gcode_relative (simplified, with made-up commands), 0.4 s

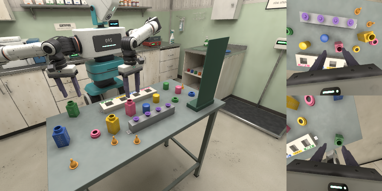R 245 -319 139, -8 8 -99, -63 -77 -1, 66. L 460 -59 136, 0 0 -100, 14 -99 0, 66. Base. Camera 1004 -437 485, -67 56 -49, 65 76 -3

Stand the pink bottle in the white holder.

T1 G91 G1 X-7.4 Y-18.5 Z-15.4 A0.3 B0.5 C-2.6 S65.6
T2 G91 G1 X0.9 Y-21.8 Z-13.5 A0.0 B0.0 C0.6 S66.4
